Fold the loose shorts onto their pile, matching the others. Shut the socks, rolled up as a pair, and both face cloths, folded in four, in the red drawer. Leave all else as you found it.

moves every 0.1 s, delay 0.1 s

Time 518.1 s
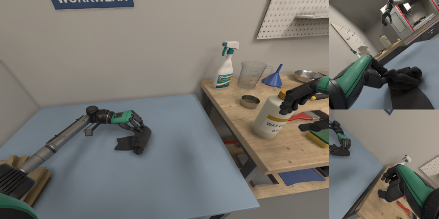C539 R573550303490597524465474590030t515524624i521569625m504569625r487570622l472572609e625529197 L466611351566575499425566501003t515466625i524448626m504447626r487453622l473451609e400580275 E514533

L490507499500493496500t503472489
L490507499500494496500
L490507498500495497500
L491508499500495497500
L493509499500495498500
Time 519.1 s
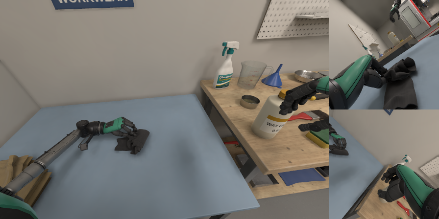C539 R573550303490597524465474590030t515524624i521569625m504569625r487570622l472572609e625529197 L458618351571569511432572489003t514465625i524448626m504447626r487453622l473451609e398584266 E514533

hold
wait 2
L500499500t503475491i496514494m500507496r500499500l500499500
L500498500t502487496i497502499m500500498r500493500l499493501
Lt502499499i499492501m500494499r500488500l499487500
Lt502503499i499492499m500493499l500489500
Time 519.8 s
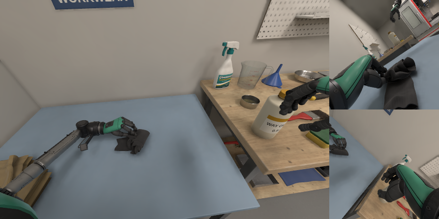C539 R573550303490597524465474590030t515524624i521569625m504569625r487570622l472572609e625529197 L458618351571569511432572489005t514464625i522444627m504444626r487447622l472445610e398584266 E514533

Lt502505499i499492498m500494499r500491500l500494499
Li499495497l501496500
Lt500502500i499498499
L498498499500500501500t500504500i500497500m500496500r500495500l500493500
L494495499500500502500t500504501i500497501m500496500r500495500l500494500
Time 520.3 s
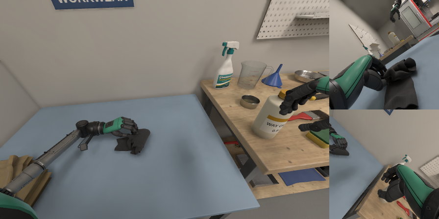C539 R573550303490597524465474590030t515524624i521569625m504569625r487570622l472572609e625529197 L458618351571570511431572489017t515469624i521436625m504437625r487437622l473436610e398583266 E514533

L490491499500500505500
L490489498499501509500
L492487498498501512500t500501500e482478501
L493487498498501513500
L493488498498501514500
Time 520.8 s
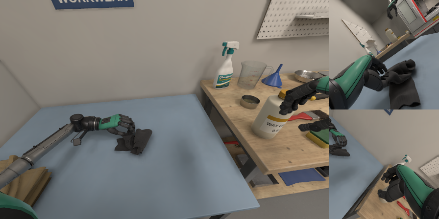C539 R573550303490597524465474590030t515524624i521569625m504569625r487570622l472572609e625529197 L453613350559580509421560488024t515472624i521434625m504434625r487433622l472431609e391575266 E514533

L493491497498502515500
L492493497498502517500
L492495495498502518500
L492496494498502519500
L493497492498502519500
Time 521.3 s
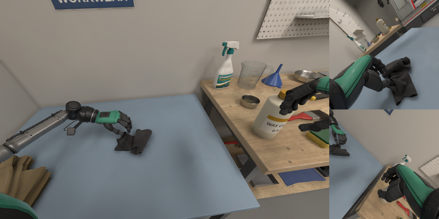C539 R573550303490597524465474590030t515524624i521569625m504569625r487570622l472572609e625529197 L448610347534594504407534489024t515473624i521434625m504434625r487433622l472431609e385564268 E514533

L492497492498502519500
L492498491498502519500
L493499492499502516500
hold
hold
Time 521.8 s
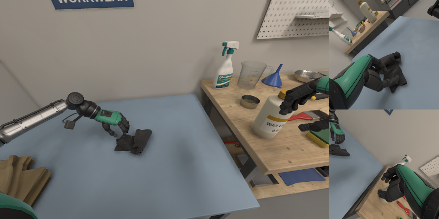C539 R573550303490597524465474590030t515524624i521569625m504569625r487570622l472572609e625529197 L444610344507600501401507491024t515473624i521434625m504434625r487433622l472431609e383557269 E514533

hold
L508496502500502502500t500504500i500496500m500496500r500497500l500496500
L516493503500504503500
L521492504500505504500t500503500i500497500
L521493504499505504500
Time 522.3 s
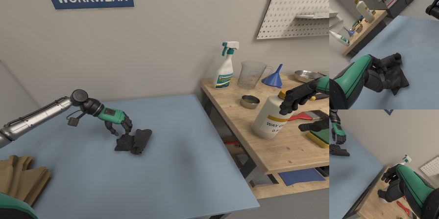C539 R573550303490597524465474590030t515524624i521569625m504569625r487570622l472572609e625529197 L449608345504600501400504496031t515476624i521430625m504430625r487430622l472428609e386560272 E514533

L521495504499505504500
L521496504500505504500
L521497503500505503500
L521498503500505503500
L522500503500505503500
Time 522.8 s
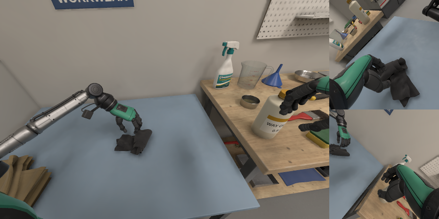C539 R573550303490597524465474590030t515524624i521569625m504569625r487570622l472572609e625529197 L459606346498600499400498504031t515476624i521430625m504430625r487430622l472428609e394566281 E514533

L523500504501505503500
L524502503501505503500
L525503503501505503500
L524505503500505503500
L521506503500505503500
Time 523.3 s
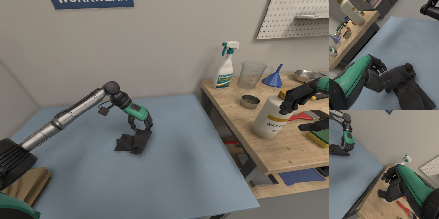C539 R573550303490597524465474590030t515524624i521569625m504569625r487570622l472572609e625529197 L471608348492600501401492513031t515476624i521430625m504430625r487430622l472428609e403569288 E514533

L513508502500504502500
L507509501501503501500
L502514500501502501500
L501517500
L499522500
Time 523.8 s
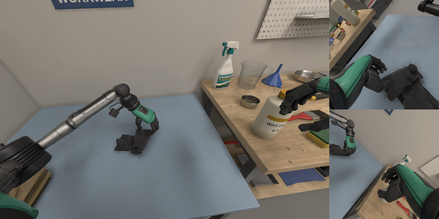C539 R573550303490597524465474590030t515524624i521569625m504569625r487570622l472572609e625529197 L475614349489599501402489518031t515476624i521430625m504430625r487430622l472428609e408572290 E514533

L498523500
L498516499
hold
hold
hold
